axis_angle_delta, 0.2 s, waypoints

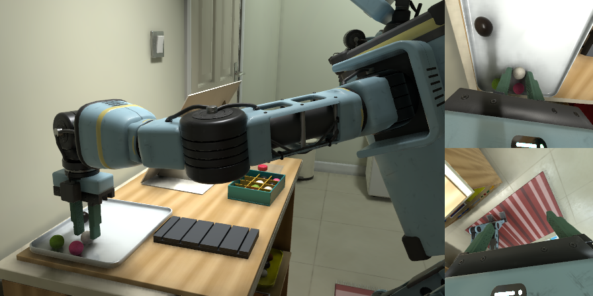R 402 -459 215, -1 -1 -100, 0 -100 1, 110. L 502 587 44, -1 0 -100, -96 -27 1, 30. Base. Camera -160 991 423, 60 -75 -27, -78 -63 2

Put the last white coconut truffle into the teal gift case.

left position: 0.0 0.0 0.0; gripper: 1.7
base: 0.0 0.0 0.0
